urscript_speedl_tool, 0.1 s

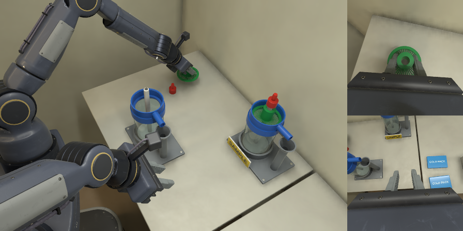R -16 582 294, 53 79 30, 49 0 -87, 30. L 70 804 888, 49 79 37, 60 0 -80, 35. Base. Camera 869, 1 78 63, 100 -1 0

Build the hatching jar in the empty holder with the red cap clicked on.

speedl(in_tool([0.000, 0.000, 0.000, 0.00, 0.00, 0.00]), a=5) # right
rq_move(184) # right
speedl(in_tool([0.048, 0.046, -0.211, -0.13, 0.00, 0.17]), a=5) # left
rq_move(196) # left
set_base([0.000, 0.000, 0.00])
